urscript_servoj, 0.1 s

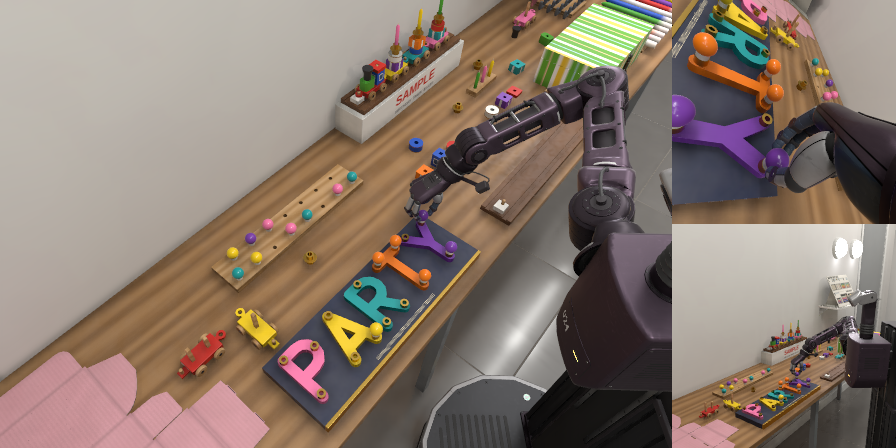R joints 69 111 -95 125 87 -29 -9, 312 -382 74, 0 0 -100, 94 34 0, 18, tips 12 22 104, 20 52 105, 5 53 104, -8 35 48, -18 35 43. Torso joints 646. Base. Camera 486 366 994, 2 -61 -79, -100 -3 -1
servoj([1.2071, 1.9346, -1.6622, 2.1772, 1.5242, -0.5010, -0.1545])
rq_move(198)
set_thumb([0.012, 0.022, 0.104])
set_index([0.020, 0.052, 0.105])
set_middle([0.005, 0.053, 0.104])
set_ring([-0.008, 0.035, 0.048])
set_little([-0.018, 0.035, 0.043])
set_torso([0.646])
set_base([0.000, 0.000, 0.0000])

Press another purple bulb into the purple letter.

servoj([1.2315, 1.9437, -1.6548, 2.1847, 1.5380, -0.5326, -0.1607])
rq_move(245)
set_thumb([0.014, 0.038, 0.100])
set_index([0.018, 0.043, 0.103])
set_middle([0.005, 0.046, 0.102])
set_torso([0.643])
set_base([0.000, 0.000, 0.0001])
